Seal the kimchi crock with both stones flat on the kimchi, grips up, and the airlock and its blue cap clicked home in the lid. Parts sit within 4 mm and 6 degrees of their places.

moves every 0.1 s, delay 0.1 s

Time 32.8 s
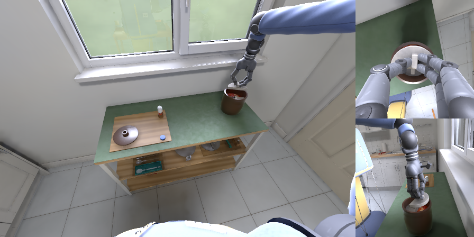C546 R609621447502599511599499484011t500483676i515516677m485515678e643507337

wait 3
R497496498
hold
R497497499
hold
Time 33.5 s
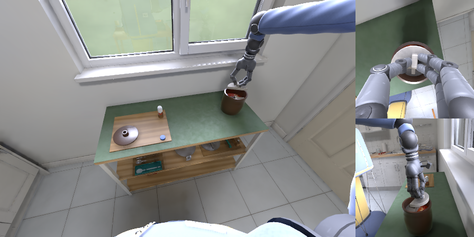C546 R609621447502599511599499484011t500483676i515516677m485515678e643507337

hold
R499507499499498500500
R499517499499496500500
R499525499e501525509
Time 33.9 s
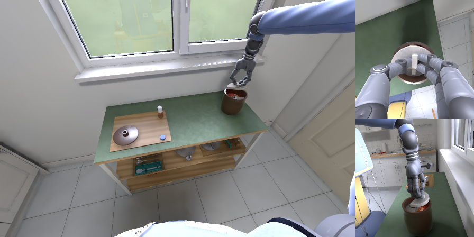C546 R609622447502599511599499485011t500483676i515516677m485515678e643508338

R499527498e504529508
R499526498e502526508
R499521499e499518507
R499515498
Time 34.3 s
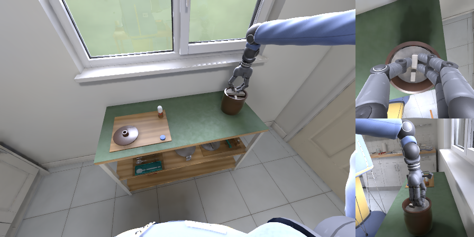C546 R608634447502599510599499487011t500483676i515516677m485515678e644517340

R499508498
R499502498
hold
R499499499
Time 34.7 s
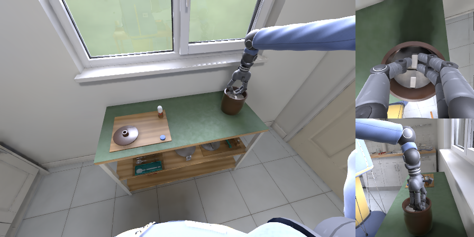C546 R609639447502599510599499487011t500482676i515516677m485515678e644519340

hold
Rt500512495i500491497m500490496
Rt500504499i500497499m500497499
R499497498t500499500i500501500m500501500
Rt500498500i500502500m500502500
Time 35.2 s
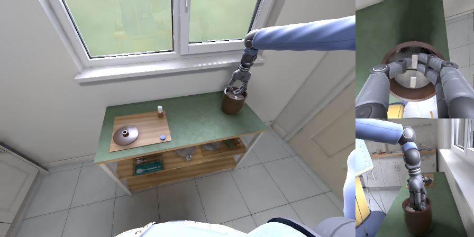C546 R609639447502599510599499487011t500482676i515516677m485515678e644519341

Rt500497500i500503500m500503500
Rm500502500
Ri500501500
R499497499t500497500i500504500m500505500
R499489497t500493500i500508500m500509500
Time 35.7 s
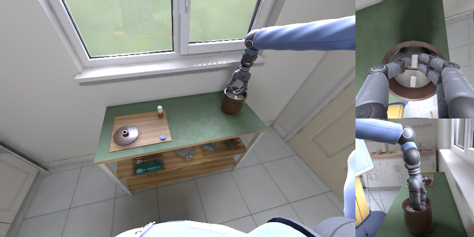C546 R609639447502599510599499487019t500478676i515519677m485519678e645519340

R498480493
R498470490
R497465488t500498500
R488469487499499500500
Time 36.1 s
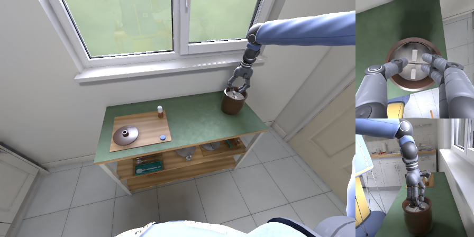C546 R608630444502599511599499487033t500472676i515527678m485527678e646516338

R477478486500498500500
R462487482501497500500
R450491478502496500500e495494502
R442495476503495500500e493495504
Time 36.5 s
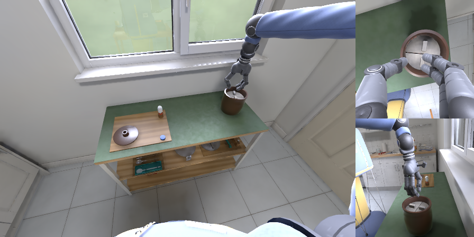C546 R597623438502599512600500491034t500471676i515527678m485528678e648511335

R440496476504494500500e492496505
R441499475504493501500i500500501e492499506
R441500475505492501500e491500507
R441501476505492501500e489501509
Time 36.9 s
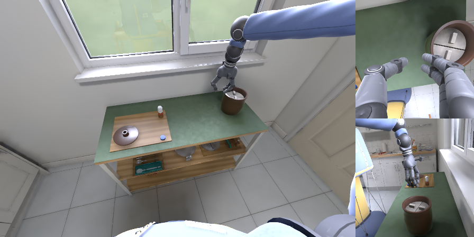C546 R572622428500598518600500500034t500471676i515528678m485528678e644508337

R440502476505491501500e485500511
R440503477505491501500e482500513
R440503477504491501500e479501515
R441503477503490501500e476501516
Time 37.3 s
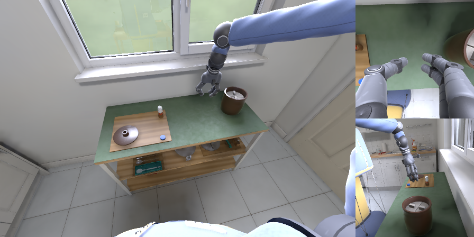C546 R547623419497597526599499513034t500471676i515527678m485528678e637506341

R441504477503490501500e473501517
R441504477503490501500e469501518
R441505477502490500500
R441506477501489500500
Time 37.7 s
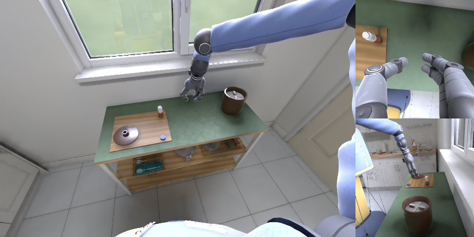C546 R522626409493595529596499527034t500471676i515527678m485528678e625505349

R441506478500490501500
R441507478499490501500e460505518
R441507478499490501500e458502516
R441507478499490501500
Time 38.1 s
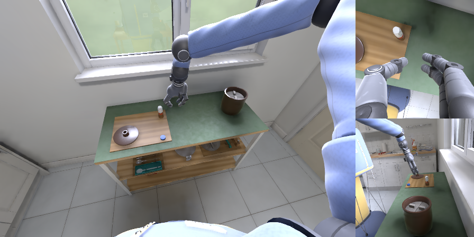C546 R497629400489595528591499541034t500471676i515527678m485528678e607506357

R441508478499490501500
R441510478499490501500
R442510478499490501500
R441511478500491501500e452511511
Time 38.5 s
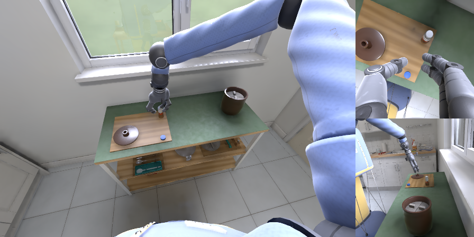C546 R472633391484596524584501554034t500471676i515527678m485528678e588508363

R442511479500492501500e449509508
R442513478500492501500
R443515478501493501500
R444517479501493501500
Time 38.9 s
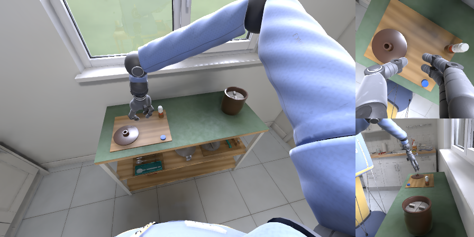C546 R448639382481596522577501563034t500471676i515527678m485528678e566511367

R445519480502494500500
R451521481502496500500
R459522484501497501500
R474520490501498501500
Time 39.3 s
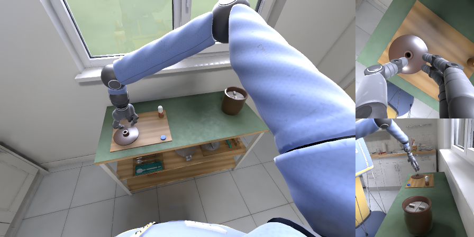C546 R427648374479595522572500569034t500471676i515527678m485528678e544519367

R488516495501499501500
R496508497
hold
hold
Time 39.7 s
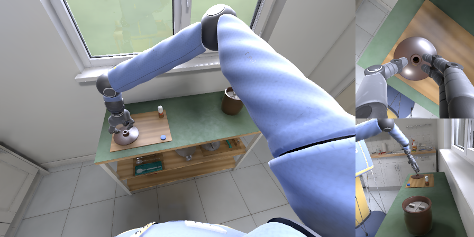C546 R421654372478595522571500570034t500471676i515527678m485528678e536524367

hold
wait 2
R500500500
R501500500
R501500500
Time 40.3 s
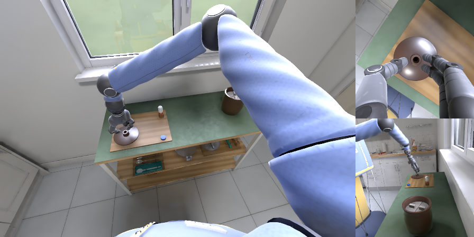C546 R421654373478595522571500570034t500471676i515527678m485528678e537524367

hold
hold
hold
R499506500t500495500i500506500m500505500
R499514501
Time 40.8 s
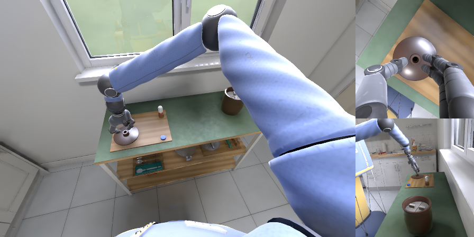C546 R422654373478595522571500570034t500471676i515527678m485528678e537524368

R499520501
R499520500t500498500
R499516498
R499510499
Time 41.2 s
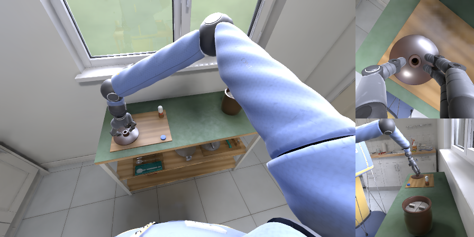C546 R421662374478595522571500570044t500466677i515533679m485532678e536530368

R500504499
Rm500501500
R499501499
hold
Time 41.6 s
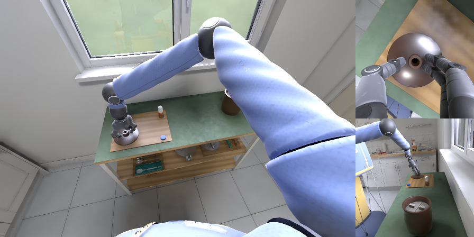C546 R421664374478595522571500570045t500466677i515533679m485532678e535532369

Rm500502501
hold
Rt500504500i500495500m500498501
Rt500505500i500494500m500496501
Rt500505500i500494499
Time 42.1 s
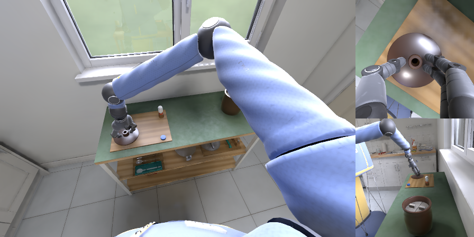C546 R421664374479595522571500570043t500466677i515532679m485532678e535532368

Rt500505500i500494499m500495500
Rt500501500i500494500m500495500
Rm500495500
Rt500499500i500495500m500495500
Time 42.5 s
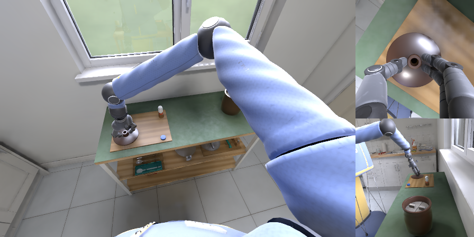C546 R421664374479595522571499570033t500471677i515525678m485528678e535532368

Ri500495500m500495500
Ri500498500
Ri500501500m500495501
Rm500495500
Ri500501500m500495500
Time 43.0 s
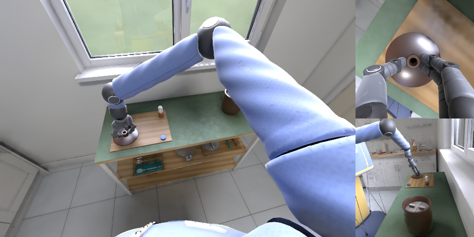C546 R421664374479595522571500570032t500468677i515521678m485524678e535532368

Rm500494500
hold
Rm500494500
Rt500502499m500493499
hold
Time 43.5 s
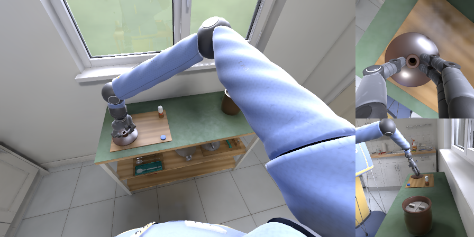C546 R421664374479595522571499570033t500467677i515522678m485521679e535532368

Rm500493499
Rt500502499
Rm500494500
Ri500499499m500499499
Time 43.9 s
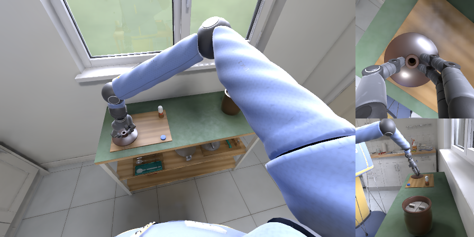C546 R421664374479595522571499570033t500465677i515522678m485518678e535532368

Rt500513497i500491497m500492497
Rt500523493i500484495m500485494
Rt500529489i500481492m500479491
R501499499t500527490i500484494
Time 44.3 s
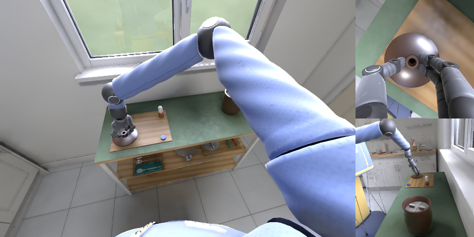C546 R421664373478595522571500570026t500468676i515516677m485516677e535532368

R501491499t500527490i500484493m500480491
R503481500500501500500m500480492e505487499
R514469505500502500500t500524492i500485494m500481493e518479500
R528461509499503500500t500526490i500483493m500479491e533475501
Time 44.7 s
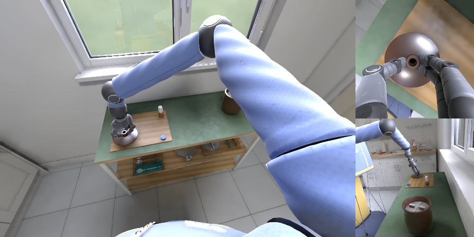C546 R422661373479595522572500570025t500469676i515516676m485516677e536529368

R542462513499505500500e544474501
R550466516499506500500e549477500
R553471518499506500500e552481499
R554473519499507499500e553483497
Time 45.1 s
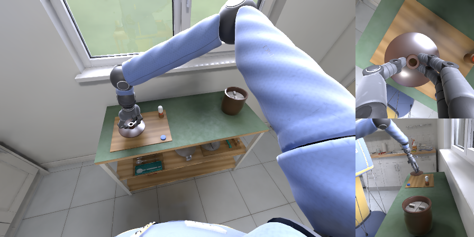C546 R438648379480595523576500565025t500469676i515516677m485516678e552518368

R554476518499508499500e550485495
R555477518499509499500e550486493
R555478519499509499500e550488492
R555479519499509499500e548490490
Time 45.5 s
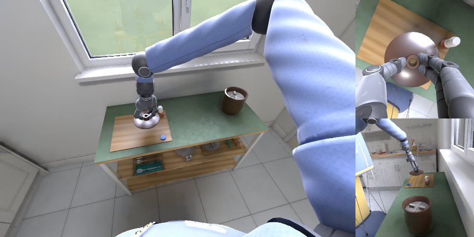C546 R461638387483596524583501556025t500469676i515516677m485516678e574511366

R555481519499510499500e547489488
R556481519499511499500
R556481519500511499500
R556482519500511499500
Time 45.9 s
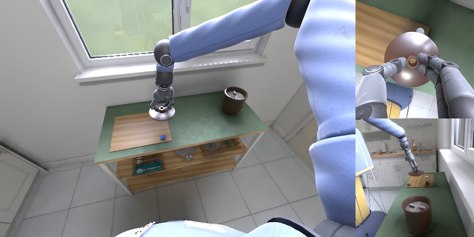C546 R485631396487596525590501544025t500469676i515516677m485516678e595506361

R556483518500511499500e542495484
R556484519500511499500e540495483
R556484519500511499500e539496482
R555485519500511499500e537499482
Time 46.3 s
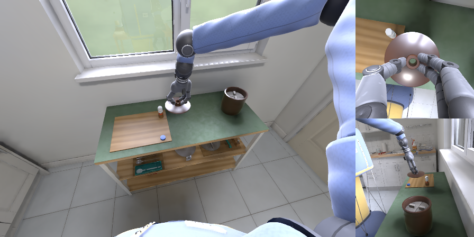C546 R509625404492596526596500529025t500469676i515516677m485516678e613504354

R555486519501511499500e536499481
R556486519501511499500e534500481
R556486519501511499500e533501481
R557488519501510499500e532503481
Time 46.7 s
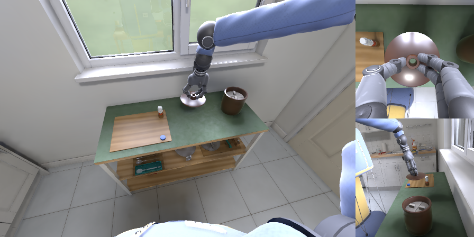C546 R533620413497596527599500513025t500469676i515516677m485516678e629503345

R557489519501510500500e530504481
R557489519501510500500e528504481
R556490519501509499500e526505482
R557492519501509499500e524507484
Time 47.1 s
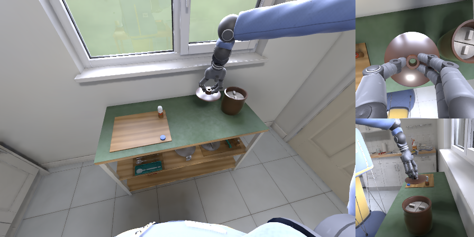C546 R558616422500596528600500498025t500469676i515516677m485516678e642504337

R557493519502508499500e523508484
R557495519502507499500e521508485
R556498519502507500500e519510487
R554501519501506500500e517511489
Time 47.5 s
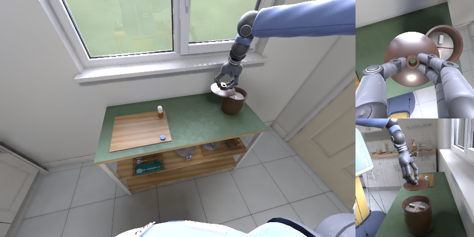C546 R583615430505596529599499487025t500469676i515516677m485516678e652506329

R547505516501505500500e513513493
R539509512501504499500e510513495
R526509508e507510497
R514507504501501499500
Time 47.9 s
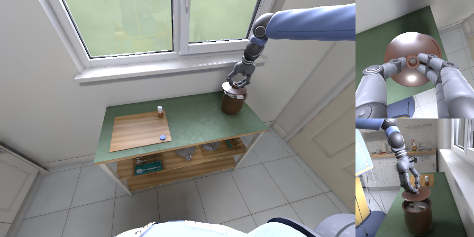C546 R604618438506595529598500479025t500469676i515516677m485516678e658510325

R505502501
R501499499
hold
hold
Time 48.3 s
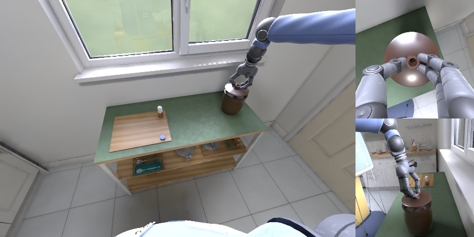C546 R608621439507595530598499478025t500469676i515516677m485516678e659512325

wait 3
R497496498
R497495498
hold
hold
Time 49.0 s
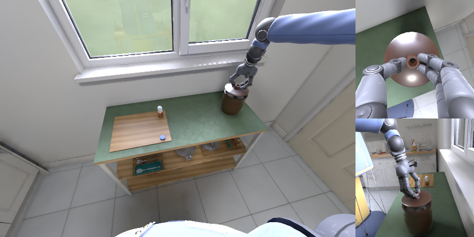C546 R608621439508595530598499478025t500469676i515516677m485516678e658512325

hold
R501501499499500499500
R502505500498501499500
R501507500498501499500t500525491i500482492
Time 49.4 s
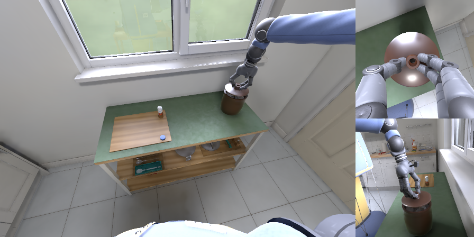C546 R608622439508595529598498478025t500469676i515516677m485516678e658512326

R500504499
R499500498
hold
hold
